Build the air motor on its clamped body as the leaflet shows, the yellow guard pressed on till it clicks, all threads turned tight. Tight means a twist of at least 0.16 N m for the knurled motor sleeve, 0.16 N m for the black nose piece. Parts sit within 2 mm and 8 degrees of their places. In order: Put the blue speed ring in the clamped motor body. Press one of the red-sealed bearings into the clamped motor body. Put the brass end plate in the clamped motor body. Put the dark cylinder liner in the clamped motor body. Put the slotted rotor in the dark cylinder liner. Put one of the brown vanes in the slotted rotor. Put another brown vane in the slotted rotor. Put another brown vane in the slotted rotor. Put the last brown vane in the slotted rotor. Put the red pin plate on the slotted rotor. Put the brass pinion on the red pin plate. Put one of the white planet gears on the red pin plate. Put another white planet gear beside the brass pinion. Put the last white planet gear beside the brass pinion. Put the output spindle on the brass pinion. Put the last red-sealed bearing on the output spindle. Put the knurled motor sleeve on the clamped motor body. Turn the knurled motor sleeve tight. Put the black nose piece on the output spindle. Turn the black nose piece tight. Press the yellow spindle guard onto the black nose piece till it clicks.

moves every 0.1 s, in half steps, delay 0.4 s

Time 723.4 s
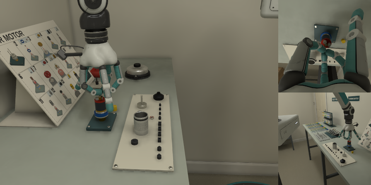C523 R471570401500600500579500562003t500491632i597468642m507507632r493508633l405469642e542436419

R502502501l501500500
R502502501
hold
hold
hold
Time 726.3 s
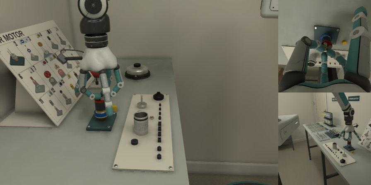C523 R471573401500600500579500562010t500487632i602467638m509510633r492510633l400468639e541437418

R502468501i501500499l496499496
R504476502i503499497l496499496
hold
Rl497499497
R502498501
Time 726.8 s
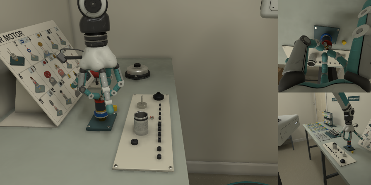C523 R470571401500600500579500562014t500485633i610464631m509512633r492512633l391465633e541436419

Rt500500501r499500500l498499498
Rt500491507i499500501m505507507r494507507l502500502
Rt500468516i490503507m519526516r481526516l511503508
Rt500443516i481506513m532544516r468544516l519506513
Rt500437507i478507513m537552507r463551507l522507513
Rt500456498i484505508m528539498r472539498
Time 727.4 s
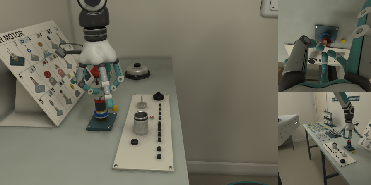C523 R471568401500600500579500562014t500485633i611464631m509512633r491512633l389464631e542434419

Rt500478495i491503504l509503504
Rm506508497
hold
hold
hold
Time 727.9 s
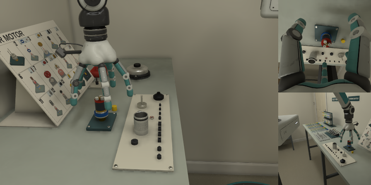C523 R471568401500600500579500562153t500414648i588471645m549568648r451568649l412471646e542434419

R504494502t500505500i497501500m499498500r501498500l502501500
R504490502t500509500i494502500m496495500r503495500l505502500
R504490502t500511500i491503500m495493500r505493500l508503500
R505492503t500510500i491503500m494492500r506492500l509503500
R509492505t500508500i490503500m494492500r506492500l510503500
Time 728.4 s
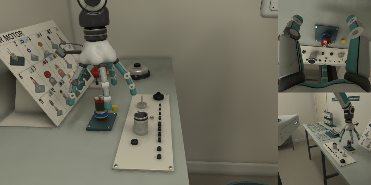C523 R471568401500600500579500562158t500410646i586472646m553573646r447573646l414472647e542434419

R510492507t500506500i490503500m494491500r506492500l510503500
R510492510t500504500i489503500m493491500r507491500l510503500
R512494511t500504500i489504500m493491500r507491500l511503500
R515494510t500506500i489504500m493491500r507491500l511504500
R515494510t500507500i489504500m493491500r507491500l510504500
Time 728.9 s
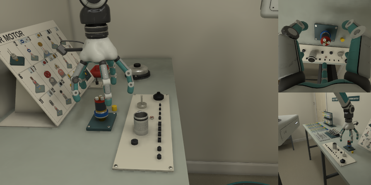C523 R472567402500600500579500562135t500425647i572476646m545561647r455561647l427476647e543433419

R517496511t500508500i489504500m493490500r507491500l510504500
R516496513500502500500t500508500i489504500m493490500r507490500l511503500
R516496513t500509500i489504500m493490500r507490500l511503500
R518496514t500509500i489503500m493490500r507490500l511503500
R516496513t500509500i489503500m493490500r507490500l511504500
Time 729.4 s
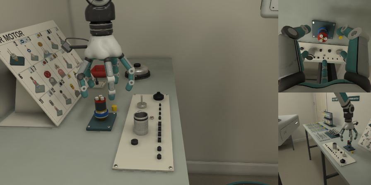C523 R474566404500600500579500562107t500434647i556482646m535548647r465548647l443482647e544430420

R516498513t500509500i489503500m493490500r507490500l512504500
R516498513t500510500i489504500m493490500r507490500l512504500
R518498514t500511500i489504500m493491500r507490500l512504500
R516498513t500511500i489504500m493490500r507490500l511504500
R516498513500502500500t500511500i488504500m493490500r507490500l511504500
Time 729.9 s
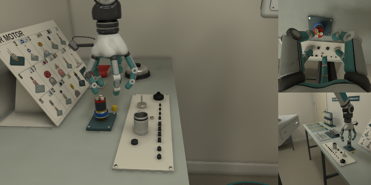C523 R478565407500600500579500561075t500447647i540487647m524534647r475534647l458486647e546427422

R516500513t500511500i488504500m493490500r507490500l511504500
R516500513t500511500i495502500m496495499r504495499l506502499
R517500511t500512500i495502499m497496499r503496499l507502499
R516500513t500512500
R516500513t500503498i493502497m496494497r504494497l507502497
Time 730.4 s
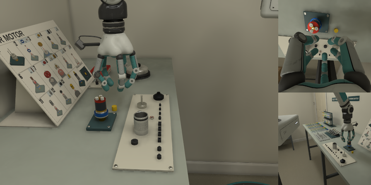C523 R482565411500600500580500560041t500464647i524492647m514520647r485520647l475492647e547425424

R516500513t500513492i478507487m487482487r513482487l522507487
R516500513500502500500t500502500i500500501m500501500r500500501l500500501
R518502514t500504499i497501498m498497498r502497498l503501498
R516504513t500504498i494503496m495494495r505494495l506504496
R516504513t500497502i505499503m503504503r497504502l494499503
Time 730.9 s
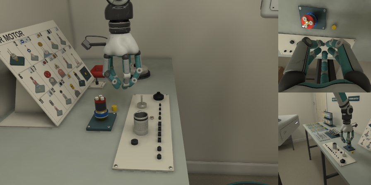C523 R485566414500600500580500560019t500478646i516495645m509512645r491513645l485495645e548423425

R517504511t500496502i505499503m503504503r498503502l495499503
R516502513t500497502i504500502m502502502r499502502l496500502
R516504513t500509496i489504493m493490493r507490493l511504493
R518504514t500517491i478507485m486481485r513482485l521507485
R516504513500502500500
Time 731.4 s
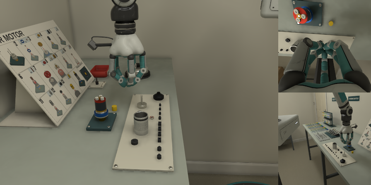C523 R489567417500600500580500560012t500483644i511495644m507510644r492510644l489496644e548422427

R516506513t500495504i509498505m505507505r495507505l491498505
R516508513t500494504i511498506m505508505r495508505l489498506
R516506513i510498505m505507504r495507504l490498505
R516506513
R517508511l498500500
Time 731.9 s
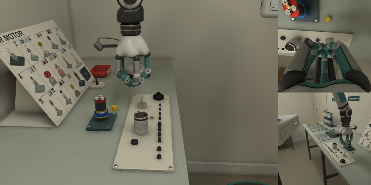C523 R492569420500600500581500559004t500487643i507496641m505507642r494507642l493496641e549421428

R515508510i501500500
R512508511
R512508511
R511508508500502500500
R509508505
